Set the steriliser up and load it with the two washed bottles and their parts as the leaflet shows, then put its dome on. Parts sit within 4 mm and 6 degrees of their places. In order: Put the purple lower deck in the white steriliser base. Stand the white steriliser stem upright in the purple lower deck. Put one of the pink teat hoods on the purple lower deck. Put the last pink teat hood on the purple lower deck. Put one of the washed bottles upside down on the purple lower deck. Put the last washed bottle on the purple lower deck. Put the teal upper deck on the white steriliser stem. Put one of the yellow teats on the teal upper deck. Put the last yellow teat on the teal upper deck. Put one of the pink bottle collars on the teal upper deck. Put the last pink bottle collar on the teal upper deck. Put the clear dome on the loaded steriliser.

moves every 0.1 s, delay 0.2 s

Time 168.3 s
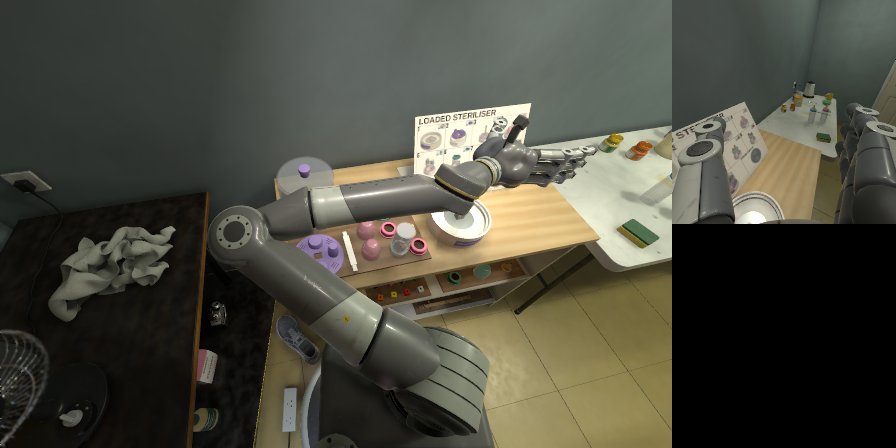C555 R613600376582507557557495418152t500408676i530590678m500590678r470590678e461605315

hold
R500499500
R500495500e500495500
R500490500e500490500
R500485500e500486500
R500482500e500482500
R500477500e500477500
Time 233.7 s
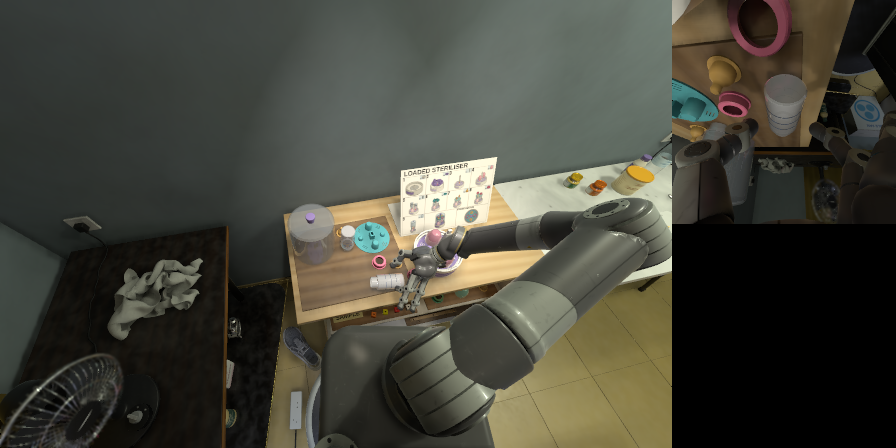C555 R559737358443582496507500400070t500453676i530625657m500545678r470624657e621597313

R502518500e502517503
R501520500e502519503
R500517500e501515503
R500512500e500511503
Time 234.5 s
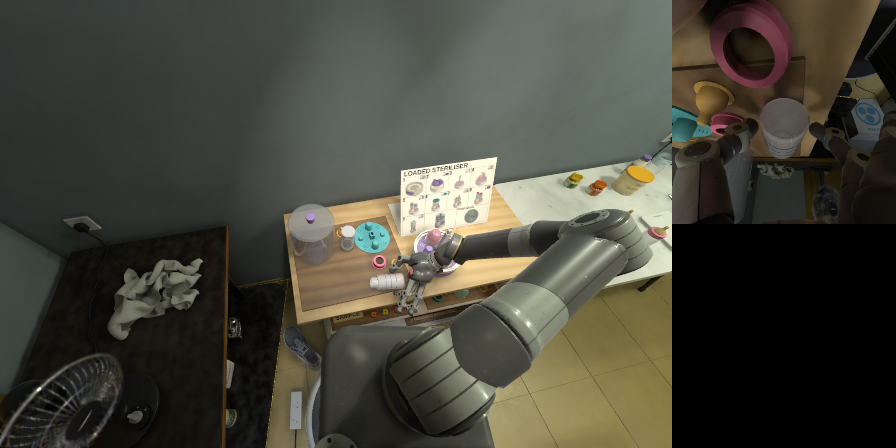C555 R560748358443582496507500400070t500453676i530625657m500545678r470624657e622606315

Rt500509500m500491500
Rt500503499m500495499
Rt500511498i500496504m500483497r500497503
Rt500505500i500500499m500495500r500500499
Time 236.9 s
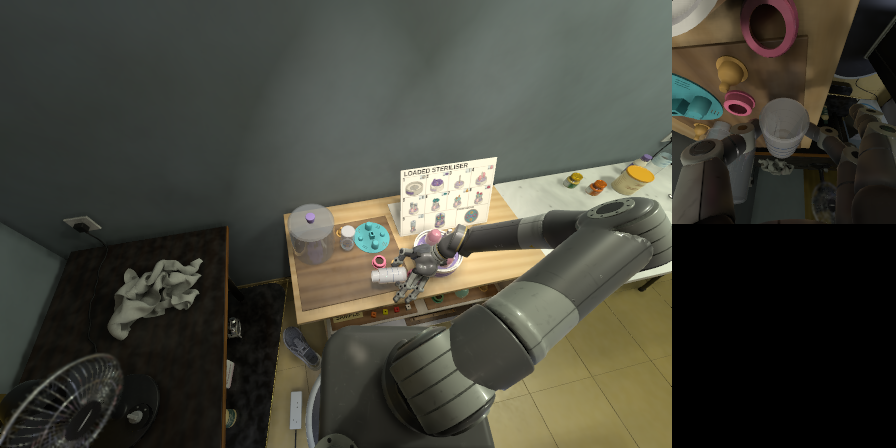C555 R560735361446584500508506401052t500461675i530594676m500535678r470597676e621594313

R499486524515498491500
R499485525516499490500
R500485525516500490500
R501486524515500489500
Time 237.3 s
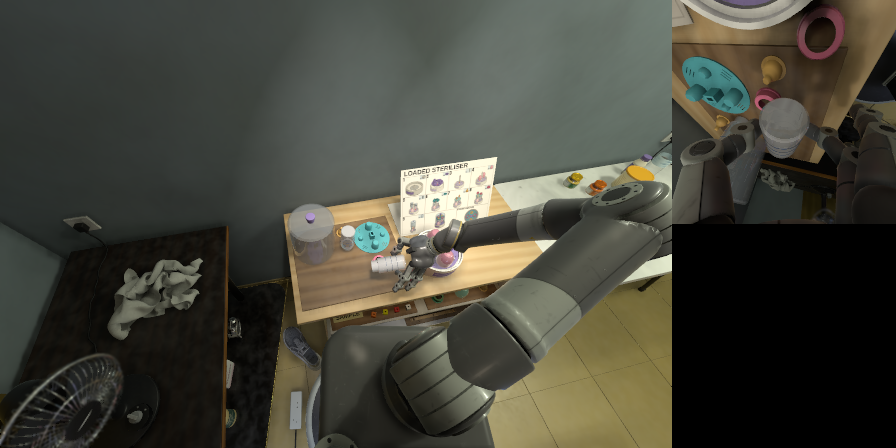C555 R560729371457588518513526404052t500461675i530594677m500535678r470597676e616584314

R503485523514500488500
R505485522514500487500
R507486520513500487500
R509486517512501486500
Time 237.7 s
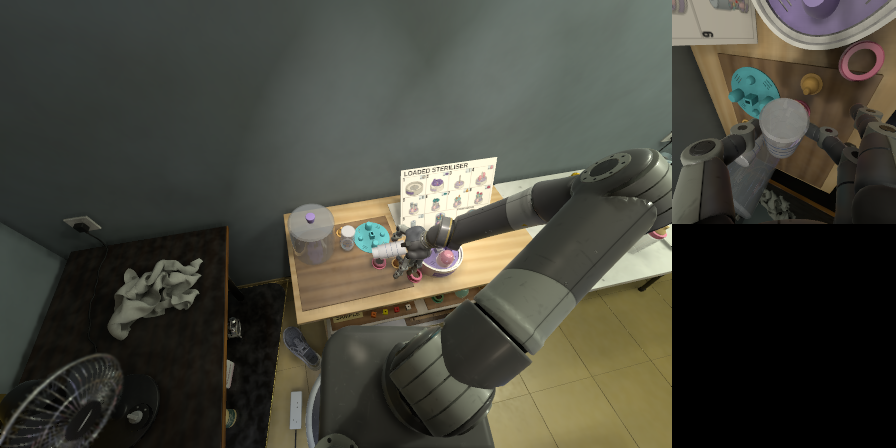C555 R561723382472588538520544412052t500461675i530594677m500535678r470597676e605573320

R511486514511501484500
R512486512509501483500
R514487509508501483500
R516488506507501482500
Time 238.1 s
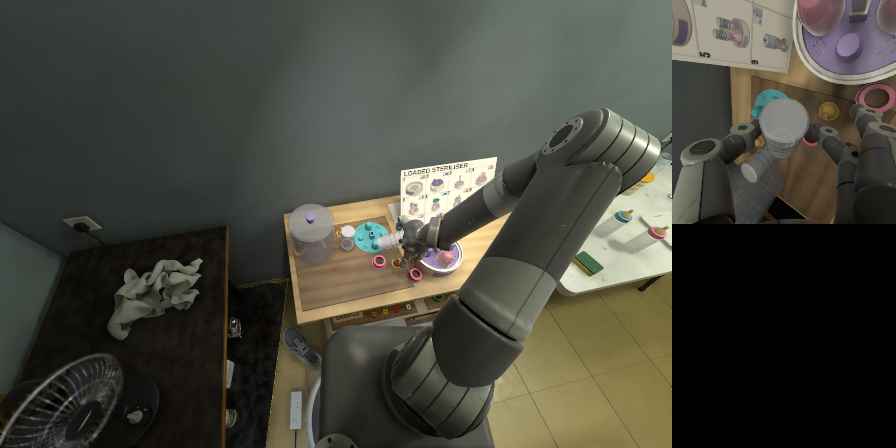C555 R566716389492585552531552420052t500461675i530594677m500535678r470597676e587563328

R517489503505501481500
R517490500503500481500
R518491498502500481500
R519493496501500481500
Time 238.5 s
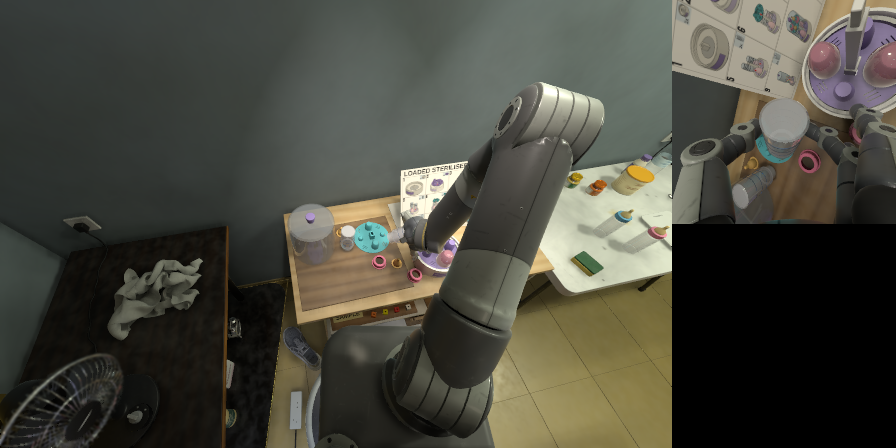C555 R574711391513579560545549425052t500461675i530594677m500535678r470597676e570559334

R518494495500500480500
R517495494499499480500
R517496493497499481500
R517497492496499481500
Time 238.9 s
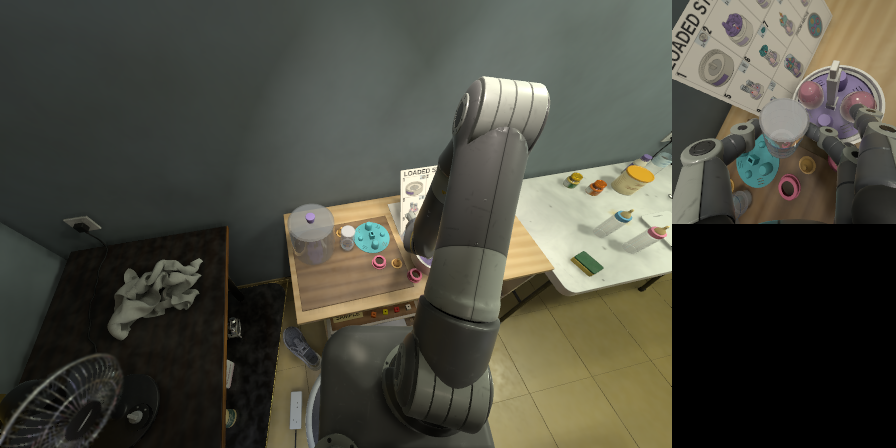C555 R582708390534572561558535427052t500461675i530594677m500535678r470597676e556560339

R516498491496498481500
R514499491495498482500
R512499492495498484500
R510500494496498487500
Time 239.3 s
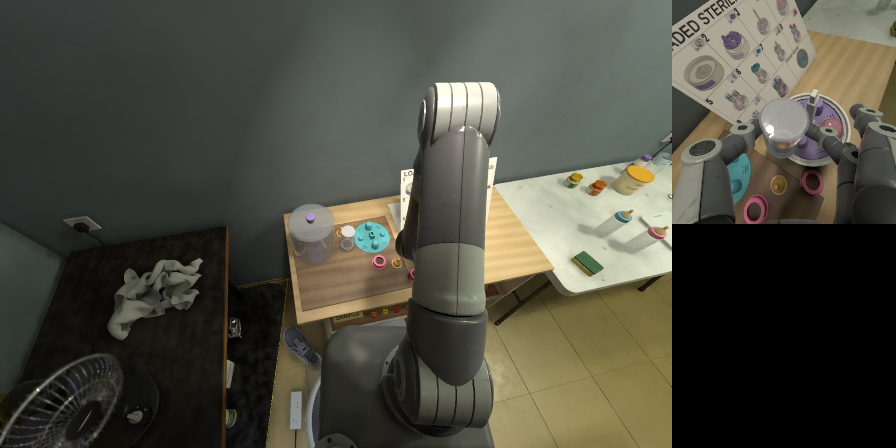C555 R589706386550564558568513428052t500461675i530594677m500535678r470597676e544564343

R507500496497499491500
R504500497498500495500
R501500499499500498500
R500500499500500499500
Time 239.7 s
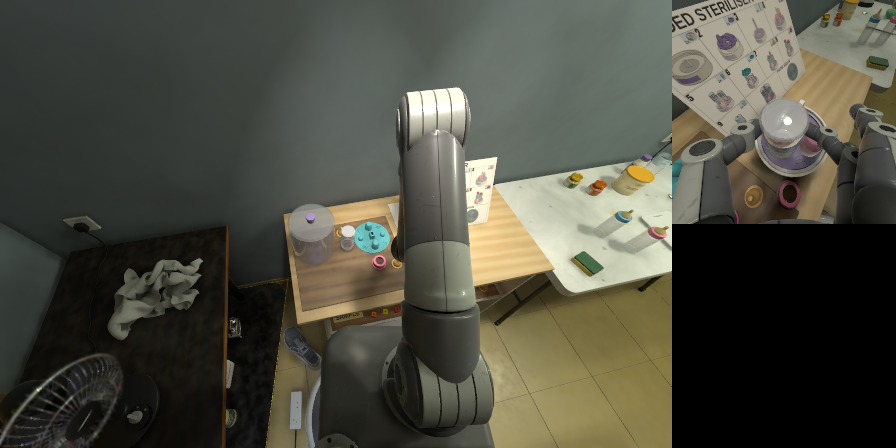C555 R592705384557559557570500429052t500461675i530594677m500535678r470597676e538567345

hold
hold
R500505500
R499510500500500499500
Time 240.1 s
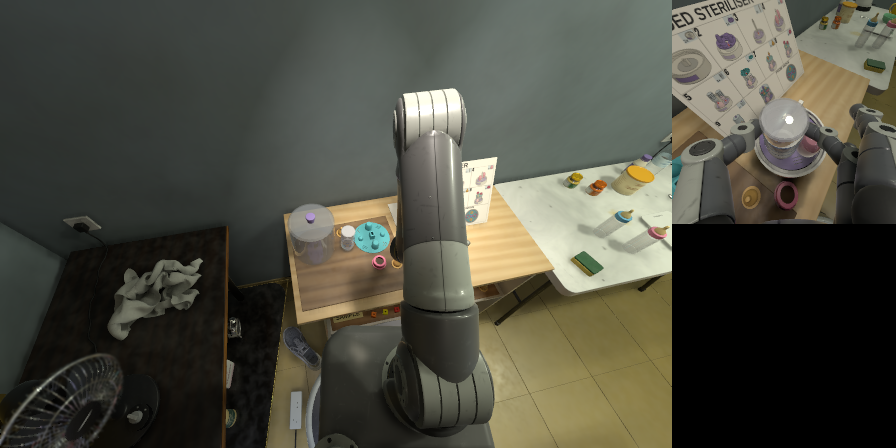C555 R592705384558558557570499429052t500461675i530594677m500535678r470597676e538567345

R499513500
R499514500
R500515499
R501516499
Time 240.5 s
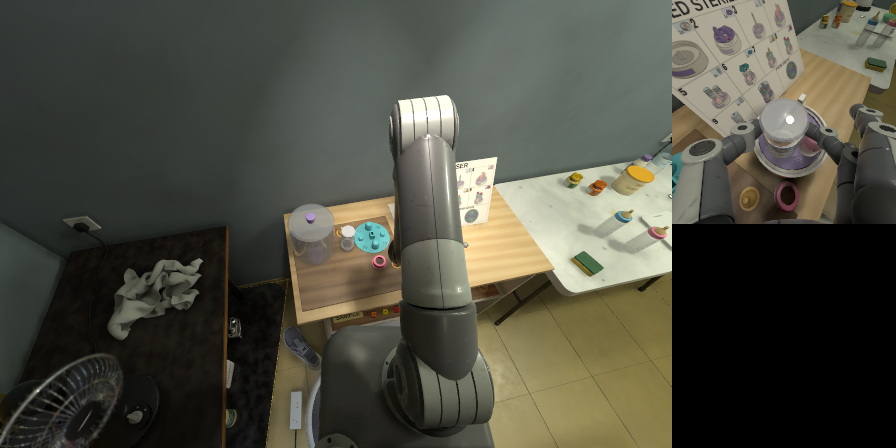C555 R592711384558558557570499429052t500461675i530594677m500535678r470597676e537573348

R500517500
R500516500
R500513500
R500509500
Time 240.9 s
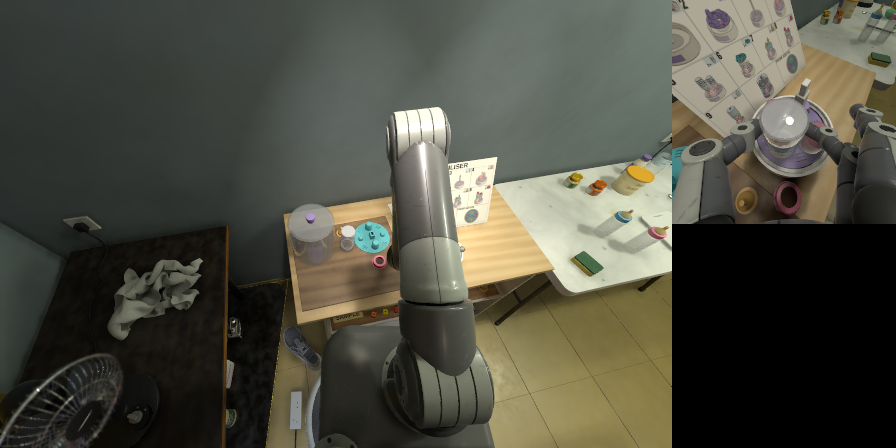C555 R592718384558558557570499429052t500461675i530594677m500535678r470597676e537581352

hold
R500501499
hold
R500500500
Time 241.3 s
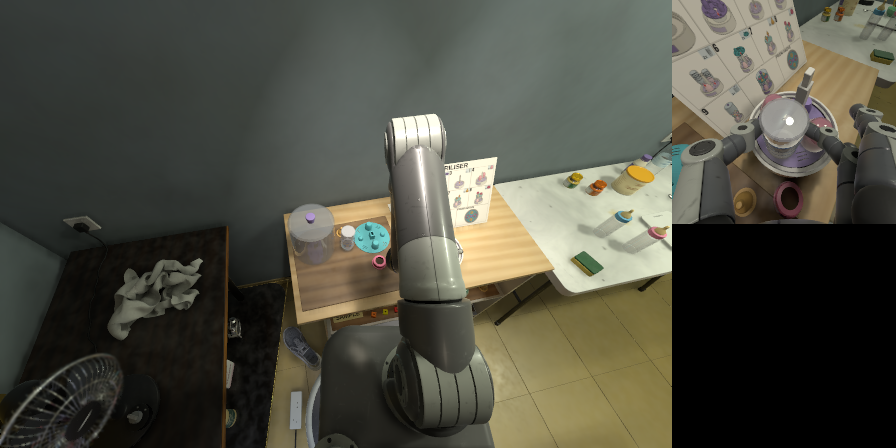C555 R592721384558558557570499429052t500461675i530594677m500535678r470597676e538583353

Rt500514497m500478494r500499500
Rt500505499m500492498
R500499500t500499500m500501500r500501500
Rt500498500m500502500r500501500
Rt500497500m500502500
Rt500496500m500503500
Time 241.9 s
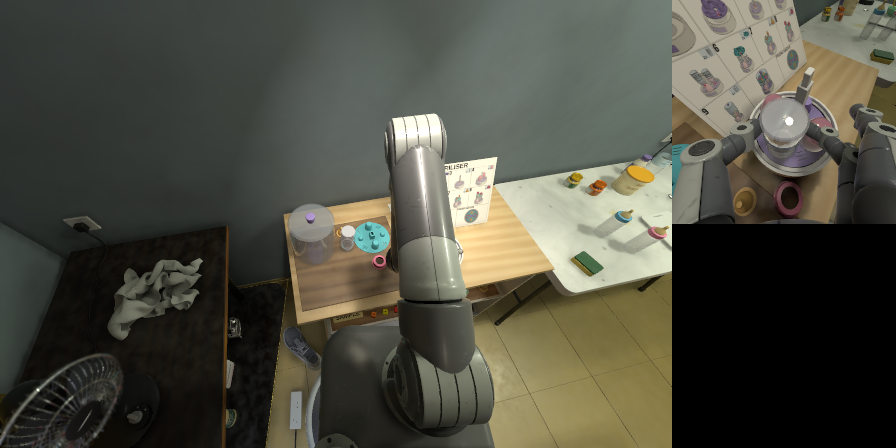C555 R592720384558558557570499429056t500459675i530594677m500538678r470598676e538583353

Rt500495500i500515492m500505500r500513492
Rt500498500i500520489m500504500r500520487
R500497500t500495500i500523486m500506500r500520487
R500489500i500515489r500514489
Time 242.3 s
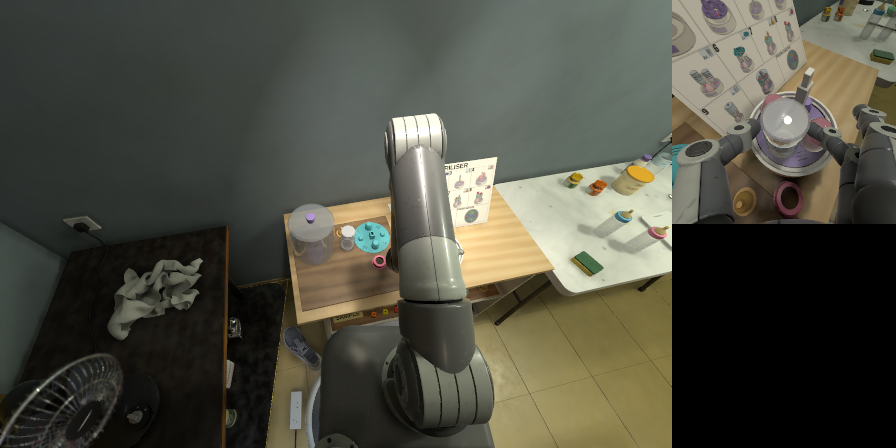C555 R592720384558558557570499429064t500455675i530607670m500542678r470608669e538583353

R498481500500498500500i500510492r500508493
R492475502498494500500i500506495r500504496
R485474504496490500500r500505496
R476478507495486500500i500501499
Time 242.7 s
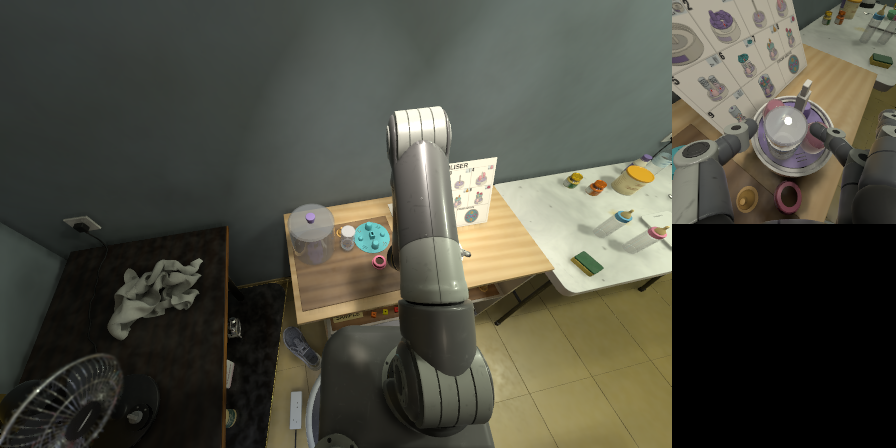C555 R590713384556559559573498432071t500452675i530623658m500546678r470619662e537575349

R470484508495483500500r500505496
R469490508495482500500
R470495507494482500500i500502498
R471498507494482500500
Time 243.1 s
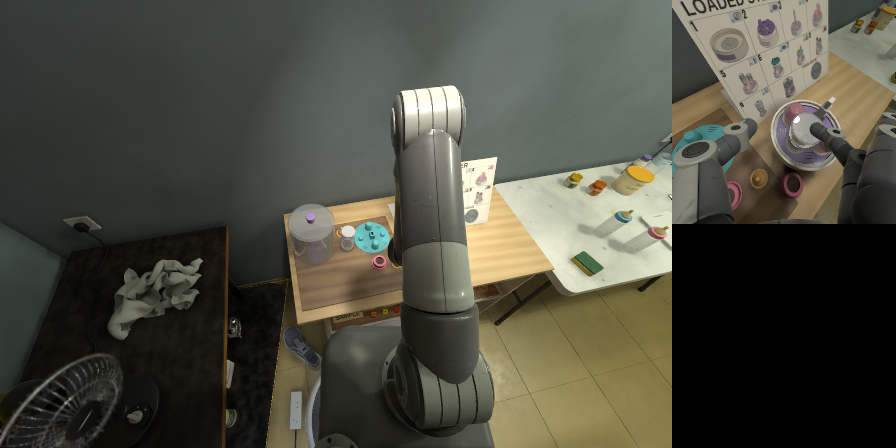C555 R578705388541563566587493452072t500451675i530623659m500546678r470624658e537564343

R472499506495482500500r500502498
R473501505495482500500
R474502505494482500500
R474503506494482500500
